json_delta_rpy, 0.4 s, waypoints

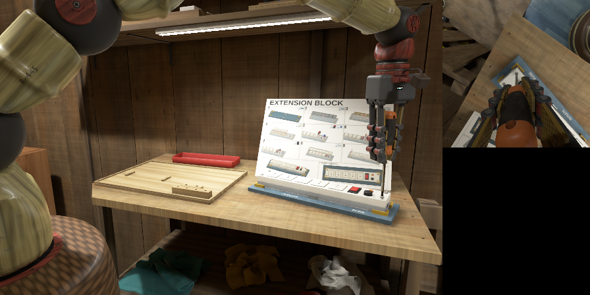R 713 -377 960, 1 -1 -100, -79 61 -1, 27. Base. Camera -48 -530 1130, 74 64 -21, 65 -76 -2

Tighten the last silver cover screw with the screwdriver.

{"arm": {"position": {"x": 0.9, "y": -3.5, "z": -2.0}, "rotation": {"roll": 0.8, "pitch": 0.2, "yaw": -53.5}, "grip": 0.00}}
